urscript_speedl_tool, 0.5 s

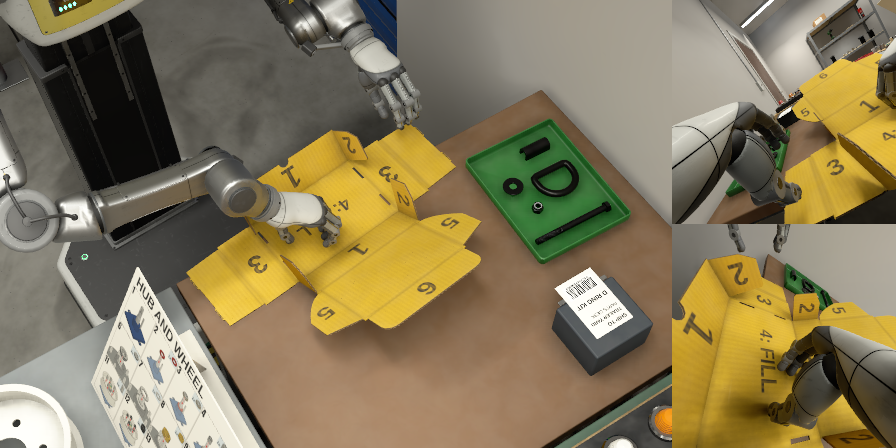R -141 1627 1007, 1 100 0, 99 -1 17, 47, tips 14 19 133, 25 82 135, 7 84 135, -11 84 132. L 25 1555 1219, 28 85 -45, -52 53 67, 59, tips 12 -13 134, 25 -88 135, 7 -89 135, -11 -89 131. Base. Camera 1646, -4 85 53, 100 5 0

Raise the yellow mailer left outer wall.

speedl(in_tool([-0.001, 0.000, 0.001, 0.00, 0.00, 0.00]), a=5) # right
rq_move(136) # right
set_thumb([0.000, 0.000, 0.000]) # right
set_index([0.000, 0.000, 0.000]) # right
set_middle([0.000, 0.000, 0.000]) # right
set_ring([0.000, 0.000, 0.000]) # right
speedl(in_tool([-0.067, 0.092, 0.111, 0.16, 0.01, -0.08]), a=5) # left
rq_move(108) # left
set_thumb([0.000, 0.000, 0.000]) # left
set_index([0.000, 0.000, 0.000]) # left
set_middle([0.000, 0.000, 0.000]) # left
set_ring([0.000, 0.000, 0.000]) # left
set_base([0.000, 0.000, 0.000])
